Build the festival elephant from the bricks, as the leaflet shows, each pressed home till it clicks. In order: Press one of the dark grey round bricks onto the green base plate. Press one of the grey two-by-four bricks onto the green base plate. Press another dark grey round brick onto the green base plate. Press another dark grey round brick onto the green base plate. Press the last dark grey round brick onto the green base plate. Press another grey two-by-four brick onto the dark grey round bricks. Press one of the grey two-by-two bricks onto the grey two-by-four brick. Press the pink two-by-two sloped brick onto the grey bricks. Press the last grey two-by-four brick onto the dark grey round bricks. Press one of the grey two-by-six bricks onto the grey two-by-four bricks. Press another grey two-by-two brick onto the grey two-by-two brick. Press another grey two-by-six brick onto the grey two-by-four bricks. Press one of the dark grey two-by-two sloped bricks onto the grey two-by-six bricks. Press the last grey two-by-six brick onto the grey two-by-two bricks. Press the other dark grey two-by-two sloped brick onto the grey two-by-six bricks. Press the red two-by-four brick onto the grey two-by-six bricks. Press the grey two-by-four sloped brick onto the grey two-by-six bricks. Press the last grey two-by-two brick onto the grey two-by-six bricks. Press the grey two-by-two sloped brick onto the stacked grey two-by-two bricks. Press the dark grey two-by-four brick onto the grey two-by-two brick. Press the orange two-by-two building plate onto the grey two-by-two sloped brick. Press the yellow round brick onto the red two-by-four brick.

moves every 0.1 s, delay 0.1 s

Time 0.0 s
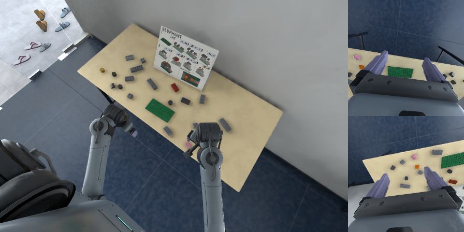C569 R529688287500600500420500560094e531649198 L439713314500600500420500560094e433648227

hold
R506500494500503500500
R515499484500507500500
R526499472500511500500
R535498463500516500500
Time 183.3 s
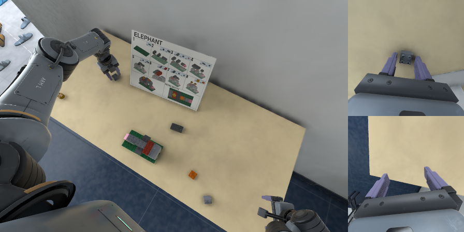C568 R593685222500600500507500600094e530649161 L414707395500600500576500565047e419595329

L500504500500499500460e500501500
Le500500500
L500499500500500500460
L501500500500500500469
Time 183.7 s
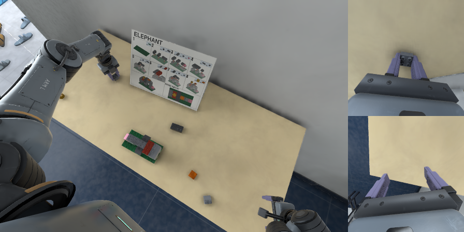C568 R593684222500600500507500600094e531649161 L414707395500600500576500565031e419595329

hold
hold
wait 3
L501492498500502500500
L502484493500505500500
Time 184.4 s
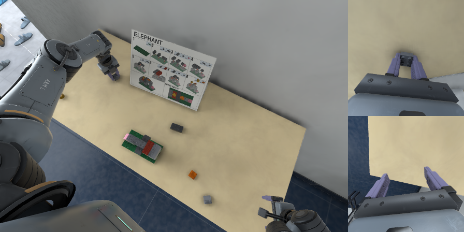C568 R593684222500600500507500600094e531649161 L414706394500600500576500565031e418593330

L507482480500509500500e461470497
L514483466500513500500
L520484456500516500500
L523485450499518500500
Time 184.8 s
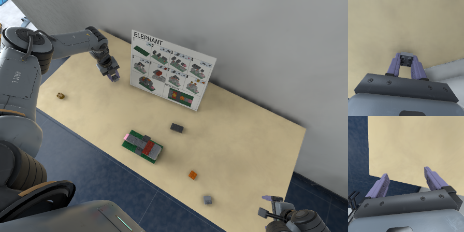C568 R593684222500600500507500600094e531649161 L420698381499600501587500549031e399580327

L524486447499519499500
L523486448499519499500
L521487451499517500500
L519489457499515500500
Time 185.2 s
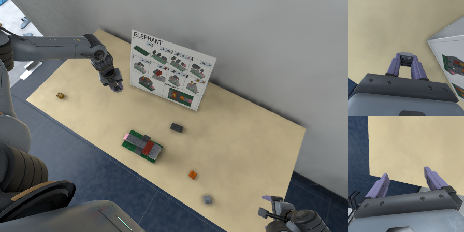C568 R593684222500600500507500600094e531649161 L430691359500600501597500523031e387574321

L514492468499511500500
L509495479499507500500
L504498490499504500500
L502499497
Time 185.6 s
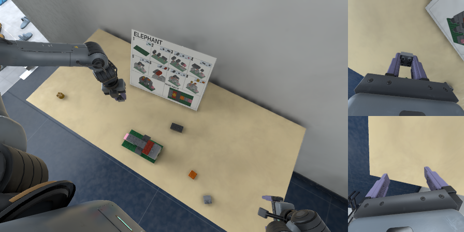C568 R593684222500600500507500600094e531649161 L434689349500600500599500511031e384573319

hold
hold
B499499499
B496491492
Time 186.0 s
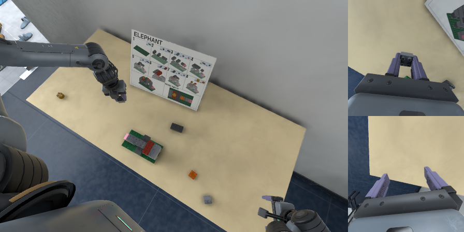C568 R593684222500600501508499600094e531649161 L435688349500600500599500511031e385573319

B490479478
B484466464
B479456454
L502502497 B476451450
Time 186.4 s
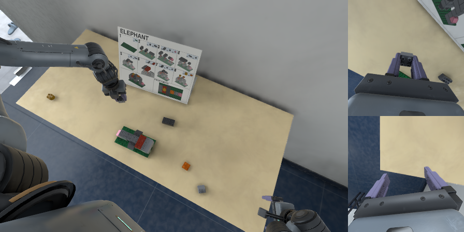C569 R596685205500600500514500599094e530650151 L446689341500600500600500505031e390574316

B477453451
B480459457
B485470468
B492484483
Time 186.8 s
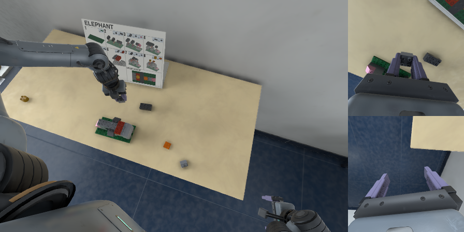C569 R596687217500600500508500600094e532652157 L439692345500600500599500510031e388576317

hold
hold
hold
hold
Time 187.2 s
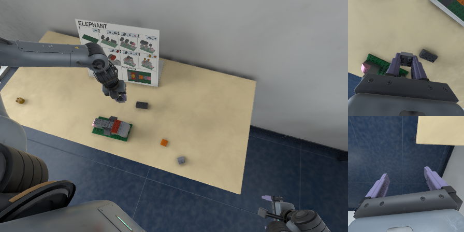C570 R596684218500600501506499600094e535650155 L436689342500600500599500512031e386573311

hold
hold
hold
L494495490500503500500
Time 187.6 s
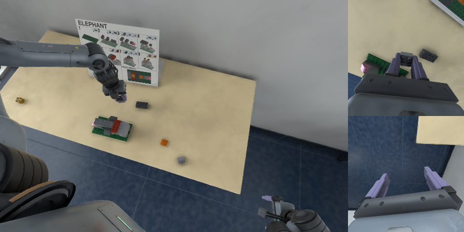C570 R596684217500600500506500600094e535649155 L436688341500600500599500512031e387573312

L488489478500507500500
L481485467500510500500
L477484460500512500500
L475487456500513500500
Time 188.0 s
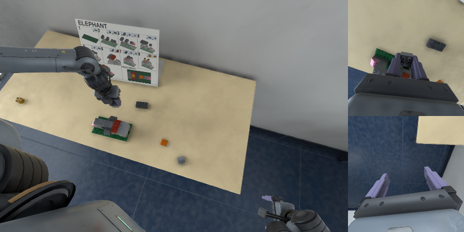C570 R596684217500600500506500600094e535649155 L427682326500600501600500495031e375571301

L474490455499513500500
L478494461499511500500
L483499470500508500500
L490505483500505500500e492500485
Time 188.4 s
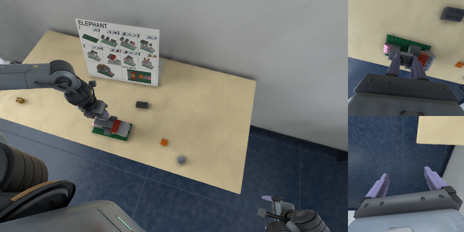C570 R596684217500600500506500600094e535649155 L419680311500600500598500481031e364568286

L496510493
L499509498500501500500
L500505500
L500503500
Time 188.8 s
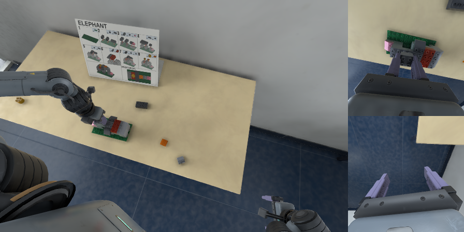C570 R596684217500600500506500600094e535649155 L418683309500600500598500479031e364569286

L500502500
hold
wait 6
L499500501
hold
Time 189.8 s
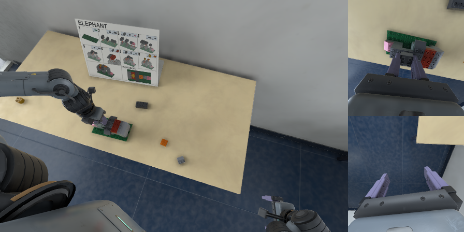C570 R596684217500600500506500600094e535649155 L418684309500600500598500479031e364569286

hold
hold
L500502500500501500500
L501503500
L501503500500501500500
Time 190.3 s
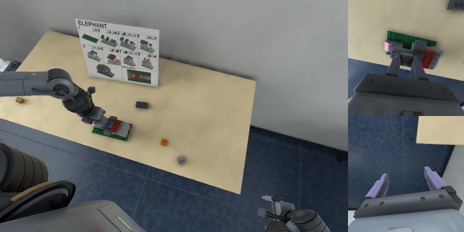C570 R596684217500600500506500600094e535649155 L418684309500600500598500478031e364569287

L500504500
L500504499
L500505499
L500508499
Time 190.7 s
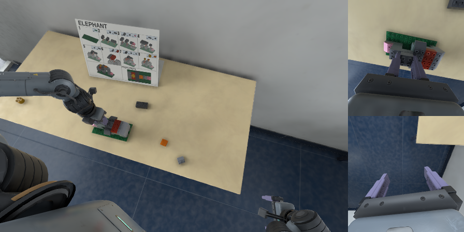C570 R596684217500600500506500600094e535649155 L418685309500600500597500477031e365569287

L499509499
L499509499500500500500
hold
hold
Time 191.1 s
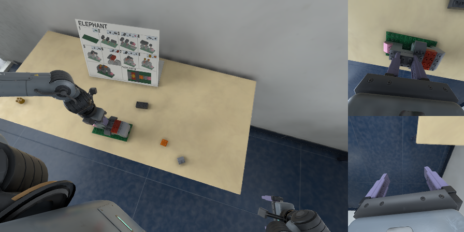C570 R596685217500600500506500600094e535650155 L418686309500600500597500477031e365569288

hold
L500504499
L500502499
L500500498
hold
L501500498
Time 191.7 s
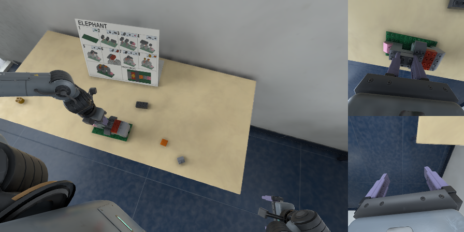C570 R596684217500600500506500600094e535649155 L418686309500600500597500477031e365569288

hold
L501501499
L500502499
L500504499
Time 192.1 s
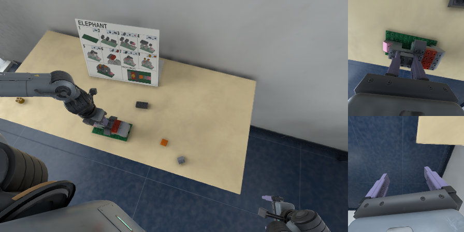C570 R596684217500600500506500600094e535649155 L418686309500600500597500477031e365569288

L500505500
L500507500
L500509500
hold
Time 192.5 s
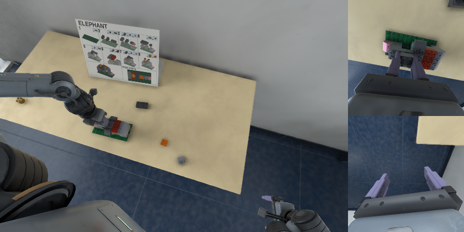C570 R596685217500600500506500600094e535649155 L419686309500600500597500477031e365569288

hold
L500505500
L500502500
L500500501
L500499501
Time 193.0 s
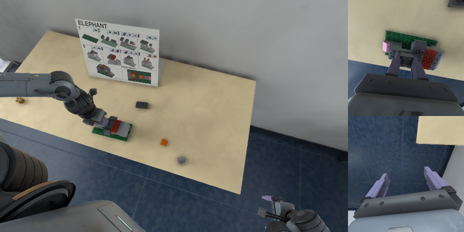C570 R596684217500600500506500600094e535650155 L418686309500600500597500477031e365569288

L500500502
hold
L500501501
L500502501
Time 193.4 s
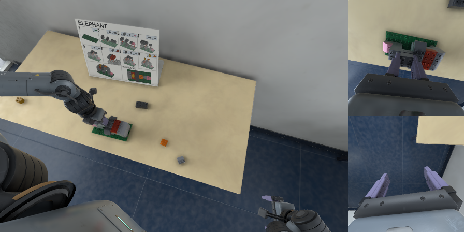C570 R596684217500600500506500600094e535649155 L418686309500600500597500477031e365569288

L500503501
L500504500
L500506500
L499507500
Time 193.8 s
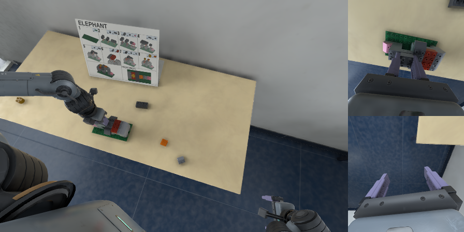C570 R596684217500600500506500600094e535649155 L418687309500600500597500477031e365569289

L499506500
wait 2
L500502500
L500500500500500500510
L500500500500500500508
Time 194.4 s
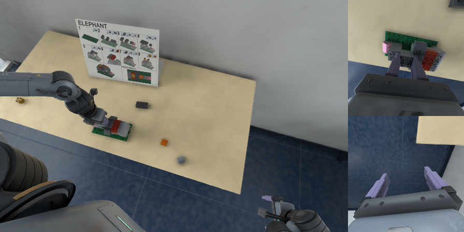C570 R596684217500600500506500600094e535650155 L418687309500600500597500477031e365569289

hold
hold
hold
L500500500
L500498500
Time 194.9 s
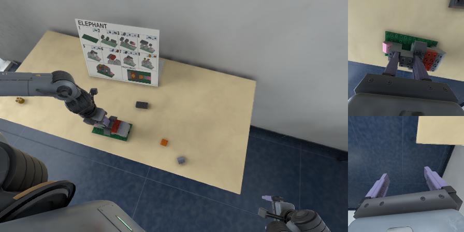C570 R596684217500600500506500600094e535649155 L418687309500600500597500477039e365569289

L500489500
L501481499500499500500
L509482496500497500500
L520487491500495500500
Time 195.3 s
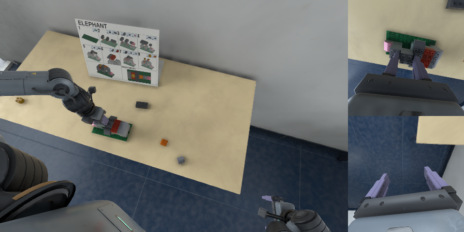C570 R596684217500600500506500600094e535649155 L419681309500600500598500479039e364568286

L534494486500494500500
L544501481500493500508
L550506478500492500500
L551509477500492500500e548514549
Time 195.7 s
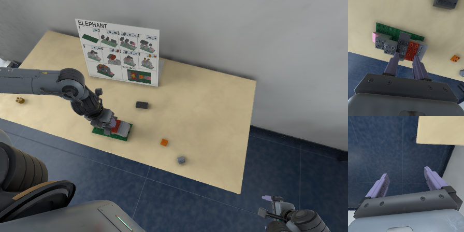C570 R596684217500600500506500600094e535649155 L435679302500600500599500488039e375572301

L550511477500492500500e558514548
L550510478500491500500e564515543
L551511478499491500500e568519535
L551511478499491500500e570520527
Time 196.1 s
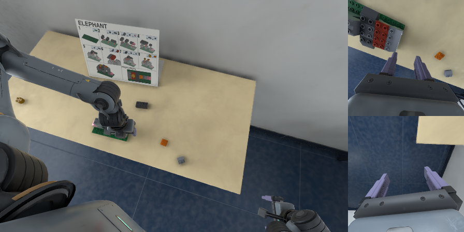C570 R596684217500600500506500600094e535650155 L461685291500600500600500503047e402579320

L550511477500491500500e570520519
L550511477500492499500e569519510
L550511477500492499500
L551510478500491500500
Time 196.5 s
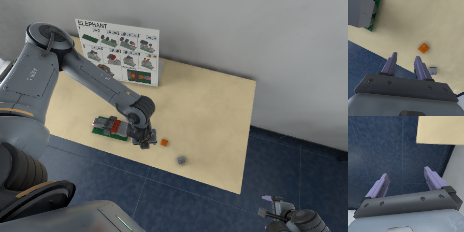C570 R596684217500600500506500600094e535650155 L483690282500600500599500516047e433588326

L551510477500491500500
L550511477500492500500
L545511480500493500500
L538511483500493500500
